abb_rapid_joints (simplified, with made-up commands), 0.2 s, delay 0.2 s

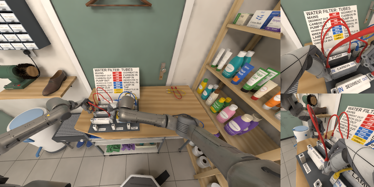R joints 51 8 -69 95 34 -57 64, 508 253 945, -28 35 -89, 81 59 -2, 1, tips 18 38 122, 19 62 123, 7 48 68, -11 46 60. L joints 4 69 -23 116 56 -40 53, 555 398 946, 1 -46 -89, -99 -11 4, 1, tips 18 -38 122, 19 -62 123, 7 -49 68, -11 -47 60. Torso joints 832. Base. Head 3 43. Camera 138 9 1536, 73 4 -69, 6 -100 0
T_ROB_R: MoveAbsJ [50.6,8.4,-69.5,95.3,33.8,-57.0,64.4], v10, fine, tool0;
T_ROB_R: g_MoveTo 0.8;
T_ROB_R: Set_thumb [17.7,38.2,121.8];
T_ROB_R: Set_index [19.2,62.2,123.3];
T_ROB_R: Set_middle [7.2,48.4,67.9];
T_ROB_R: Set_ring [-10.7,46.3,60.1];
T_ROB_L: MoveAbsJ [3.5,69.2,-22.8,115.5,55.7,-40.4,52.7], v10, fine, tool0;
T_ROB_L: g_MoveTo 1.2;
T_ROB_L: Set_thumb [17.6,-37.9,122.1];
T_ROB_L: Set_index [19.5,-61.7,123.4];
T_ROB_L: Set_middle [7.0,-49.0,68.0];
T_ROB_L: Set_ring [-10.9,-46.8,60.4];
Set_torso [832.0];
Set_base [0.0,0.0,0.0];
Set_head [3.5,43.2];

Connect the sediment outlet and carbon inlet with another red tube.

T_ROB_R: MoveAbsJ [49.9,8.1,-69.8,94.3,33.4,-56.0,64.0], v20, fine, tool0;
T_ROB_R: g_MoveTo 0.0;
T_ROB_R: Set_thumb [20.7,64.2,108.8];
T_ROB_R: Set_index [24.5,38.0,107.6];
T_ROB_R: Set_middle [7.2,48.2,68.1];
T_ROB_R: Set_ring [-10.7,46.1,60.3];
T_ROB_L: MoveAbsJ [3.4,68.5,-23.3,114.8,55.2,-39.9,52.3], v30, fine, tool0;
T_ROB_L: g_MoveTo 0.0;
T_ROB_L: Set_thumb [20.6,-64.9,108.1];
T_ROB_L: Set_index [23.9,-37.5,108.3];
T_ROB_L: Set_middle [7.0,-49.1,68.0];
T_ROB_L: Set_ring [-10.9,-46.9,60.4];
